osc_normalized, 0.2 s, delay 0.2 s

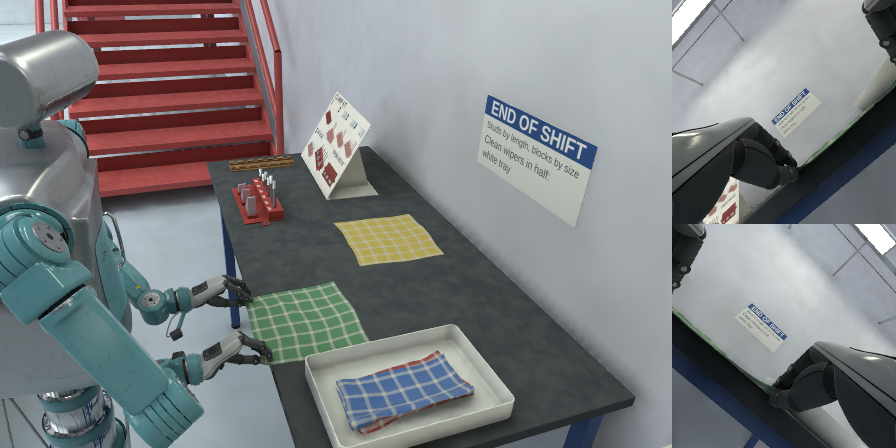R 413 -110 13, 85 1 -53, 53 0 85, 0, tips 15 37 126, 21 51 126, 4 52 127. L 413 102 13, 85 0 -53, -53 0 -85, 0, tips 15 -39 125, 22 -52 126, 4 -48 126. Base. Camera 265 -975 834, 29 82 -49, 95 -32 2

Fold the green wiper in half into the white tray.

[0.000, 0.000, 0.000, 0.000, 0.000, 0.000, 1.00, 0.000, 0.010, -0.004, -0.001, -0.007, -0.001, 0.000, 0.000, 0.000, 0.000, 0.000, 0.000, 0.000, 0.000, 0.000, 1.00, 0.000, 0.000, 0.000, 0.000, 0.000, 0.000, 0.000, 0.000, 0.000, 0.000, 0.000, 0.000]
